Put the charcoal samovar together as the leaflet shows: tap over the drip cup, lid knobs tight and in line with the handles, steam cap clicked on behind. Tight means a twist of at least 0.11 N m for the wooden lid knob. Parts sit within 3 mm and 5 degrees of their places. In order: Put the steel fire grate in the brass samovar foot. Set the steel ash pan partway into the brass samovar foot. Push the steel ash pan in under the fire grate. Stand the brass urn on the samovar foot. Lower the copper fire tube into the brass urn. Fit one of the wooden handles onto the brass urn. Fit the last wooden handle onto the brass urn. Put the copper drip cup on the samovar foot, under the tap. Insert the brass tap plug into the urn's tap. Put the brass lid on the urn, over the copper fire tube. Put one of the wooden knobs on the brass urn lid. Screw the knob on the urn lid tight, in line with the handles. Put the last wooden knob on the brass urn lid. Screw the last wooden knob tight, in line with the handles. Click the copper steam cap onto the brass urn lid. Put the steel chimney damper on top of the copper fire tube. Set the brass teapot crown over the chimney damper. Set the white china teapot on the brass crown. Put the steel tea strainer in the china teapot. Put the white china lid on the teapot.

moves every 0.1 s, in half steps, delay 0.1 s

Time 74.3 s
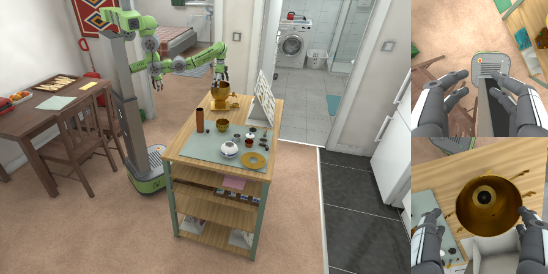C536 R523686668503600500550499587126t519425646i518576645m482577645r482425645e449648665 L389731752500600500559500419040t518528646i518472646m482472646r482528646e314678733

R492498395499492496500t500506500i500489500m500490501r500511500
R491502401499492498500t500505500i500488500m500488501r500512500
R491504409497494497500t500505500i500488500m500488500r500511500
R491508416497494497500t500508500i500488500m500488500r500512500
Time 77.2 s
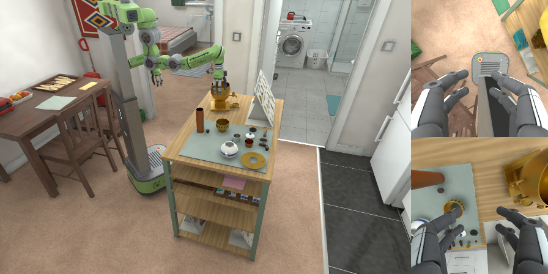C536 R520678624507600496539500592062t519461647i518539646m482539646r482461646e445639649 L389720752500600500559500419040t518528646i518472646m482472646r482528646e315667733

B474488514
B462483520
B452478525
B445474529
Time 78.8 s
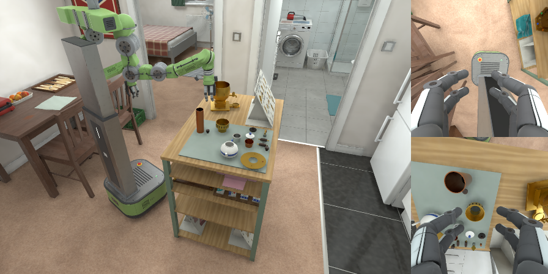C536 R504678600508600498518500598062t519461647i518539646m482539646r482461646e426639609 L348720696500600500575500434040t518528646i518472646m482472646r482528646e280667662

hold
hold
hold
hold
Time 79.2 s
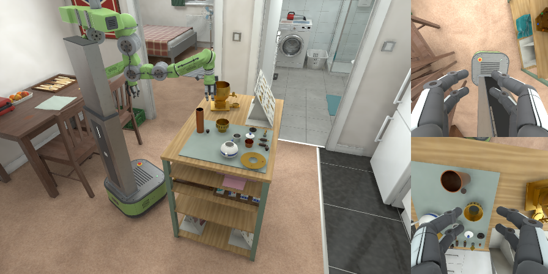C536 R505678601508600498518501598062t519461647i518539646m482539646r482461646e426639609 L348720697500600500575500434040t518528646i518472646m482472646r482528646e280667662

hold
hold
R483506492
R464514479500498498500
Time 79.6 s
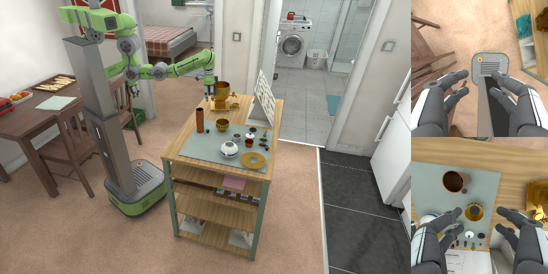C536 R504678600508600498518500598062t519461647i518539646m482539646r482461646e426639609 L348720697500600500575500434040t518528646i518472646m482472646r482528646e280667662

R445524464500494498500
R435528456500494498500e442538492 Le500498500
R434528457500494498500
R442526466
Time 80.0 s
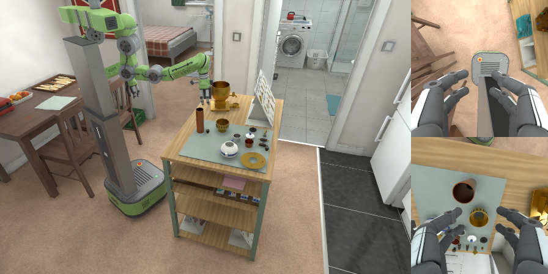C536 R495683594510600499515500599062t519461647i518539646m482539646r482461646e417644607 L348720697500600500575500434040t518528646i518472646m482472646r482528646e280667662

R459520476498496500500
R471514483
R486506490
R495502497
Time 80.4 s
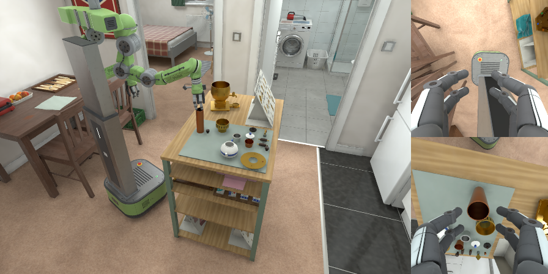C536 R486688588511599498512500599062t519461647i518539646m482539646r482461646e408648607 L348720697500600500575500434040t518528646i518472646m482472646r482528646e280667662

hold
hold
hold
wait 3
R500500500
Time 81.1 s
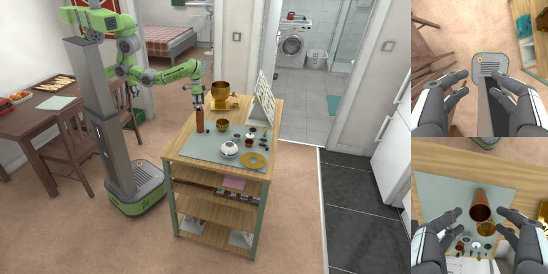C536 R485688588510599498512500599062t519461647i518539646m482539646r482461646e408648607 L348720697500600500575500434040t518528646i518472646m482472646r482528646e280667662

hold
hold
hold
R498520501
R498540501t500503499i500497500m500497500r500503500
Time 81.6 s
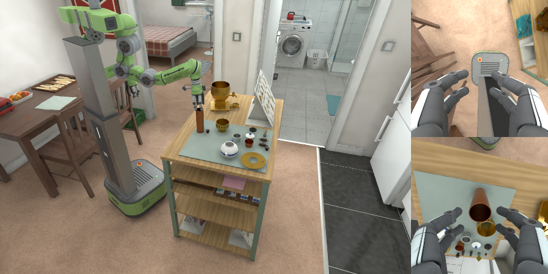C536 R486688588510599498512501599062t519461647i518539646m482539646r482461646e408649607 L348720697500600500575500434040t518528646i518472646m482472646r482528646e280667662

R500546502t500509499i500492500m500492500r500508500
R500536502t500512500i500488500m500488500r500512500
R500520502t500511500i500488500m500488500r500512500
Rt500503500i500496500m500496500r500504500
